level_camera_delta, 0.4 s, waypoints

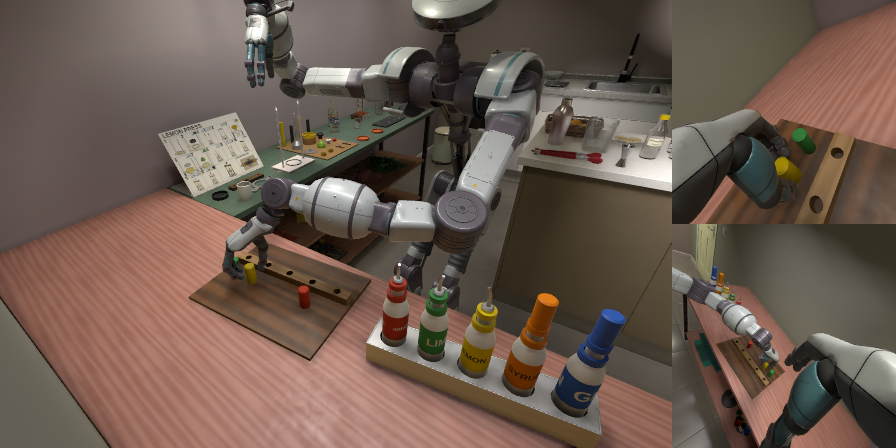R -229 161 1161, 0 100 0, -11 0 -99, 119, tips 21 -14 152, 30 130 154, 6 130 155. L -273 620 787, 0 100 0, 91 0 42, 39, tips 21 -29 153, 34 -87 154, 9 -88 154. Base. Camera 677, -2 52 85, 100 4 0

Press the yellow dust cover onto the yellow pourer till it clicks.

R500500500t500500500i500500500 L500500500500500500484t500490500i500510500m500510500 B500500500
